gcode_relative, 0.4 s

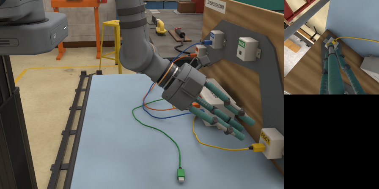R 653 -291 114, 82 -20 -54, -52 13 -84, 32. Base. Camera 414 -881 460, 1 91 -40, 100 -1 0

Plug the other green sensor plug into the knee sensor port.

G91 G1 X-29.2 Y14.2 Z-6.5 A-0.5 B-0.1 C-16.7 S31.9
